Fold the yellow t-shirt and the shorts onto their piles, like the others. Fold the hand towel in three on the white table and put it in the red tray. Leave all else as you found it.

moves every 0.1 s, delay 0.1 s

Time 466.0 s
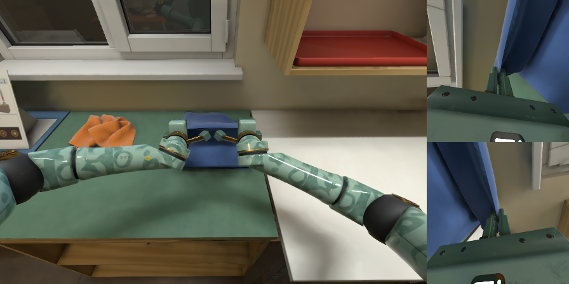C545 R525609376501539592500408539007e585588284 L475609377501538592500592462005e412568296 E500546

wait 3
R500500497 L499500497
R500502495499500500500 L499502495499500500500
R500503495 L499503494
R500503495499501500500 L500502494499500500500
R500503494499501500500 L500502494499499501500
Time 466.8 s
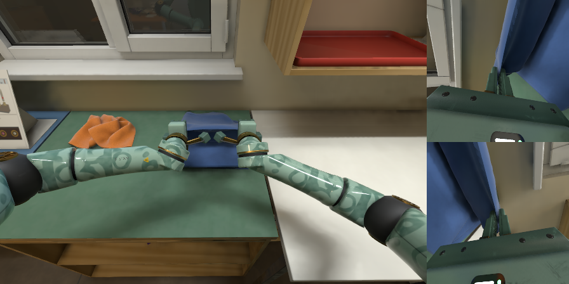C545 R525610375501539592500408539007e585588284 L475610375501539592500592461005e411569295 E500546

R500502494499500500500 L500502495498499501500
R500502494499500500500 L500502495
R500503494499500500500 L500502494499500500500
R500503495499500500500 L499503494
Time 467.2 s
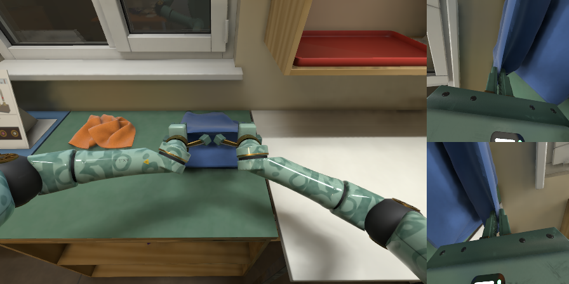C545 R525611372501541591501409541007e585589282 L475611373500541591500591459005e411570295 E500546

R500503495499500500500 L499503494499500500500
R500503494499500500500 L500503494
R500503494499500500500 L500502494499500500500
R500502494499500500500e502498500 L499502495499500500500
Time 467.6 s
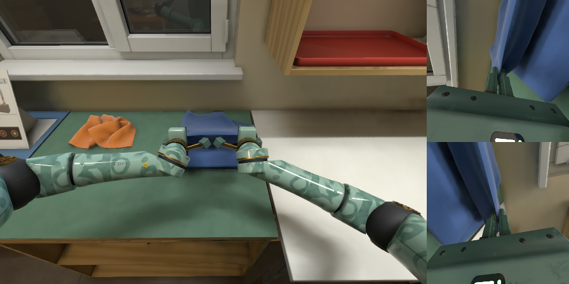C545 R525613370501542591501409542007e586590281 L475613371500542591500591458005e410571294 E500546

R500503495499500500500e502498500 L499503495498500500500
R500503495499500500500 L500503494
R501503495498500500500 L500503494
R501502495 L500503495499500500500
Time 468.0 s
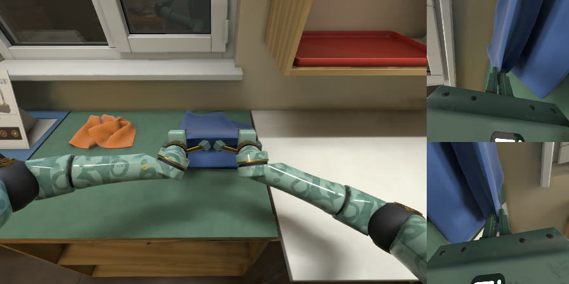C545 R525615368501544590501410544007e587591281 L475615368501544590500590456005e409572293 E500546

R500503495 L499503495
R500503494499501500500 L499503494499500500500
R500503494 L499503494
R500503495499500500500 L500503495498499501500
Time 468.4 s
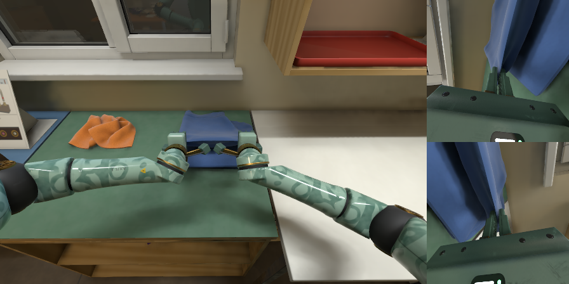C545 R525616366501545589501411545007e587591280 L475616367501545589500589455005e409572293 E500546

R500504495 L500503495
R501503495499500500500 L500503494499500500500
R500503495498500499500 L500503494499500500500
R500503495 L500503495499500500500e499498501
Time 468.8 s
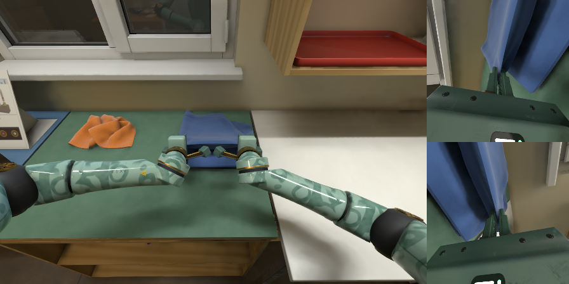C545 R525618364501546589501411546007e587592279 L475618365500547588500588453005e409573292 E500546

R500504494499500500500 L500503495499500500500
R500504494 L499503495499500500500
R500503495499500500500 L499504494498500500500
R500503495498500500500 L500504494
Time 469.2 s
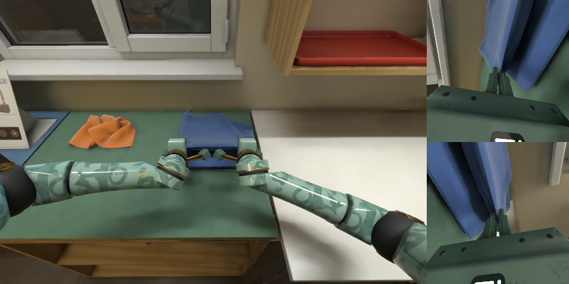C545 R525620362501548588500412548007e587593278 L475619363501548588500588452005e408573292 E500546

R500503495 L500503495
R500504495 L500503495499500500500
R500504495499501500500 L500504494498500500500
R500503495 L500504494
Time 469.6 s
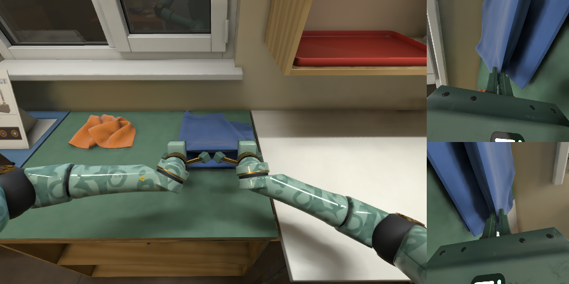C545 R525621360501549587500413549007e587594277 L475621361501549587500587451005e408574291 E500546

R500503495499500500500 L500504495
R500504495499500500500 L500504495499500500500
R500504495498500500500 L500504495498500500500
R500503495 L499503495
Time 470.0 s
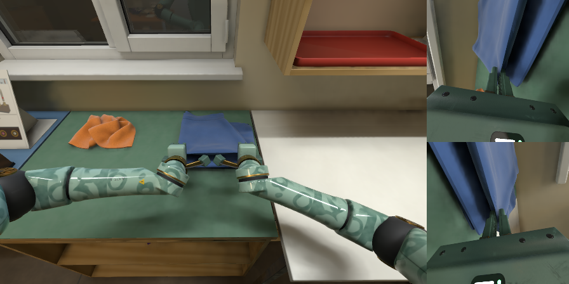C545 R525623359501551586501414551007e587595276 L475623359501551586500586449005e408575291 E500546

R501503495499500500500 L499503495
R500504495499500500500 L500504495499499501500
R500504495499500500500 L500504495498499501500
R500504495499500500500 L499504495
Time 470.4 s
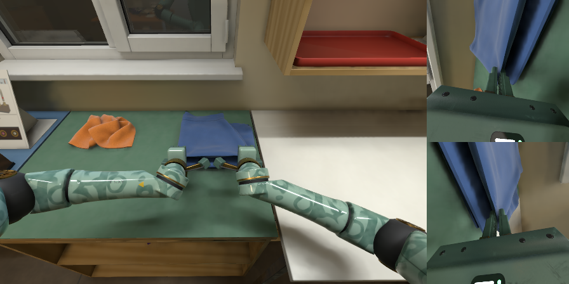C545 R525625357501552585501415552007e588595275 L475625357501552585500585448005e408576290 E500546

R501504495499500500500 L499504495499500500500
R501504495 L500504495499500500500
R500503497499500500500 L500503497
L500501498499500500500
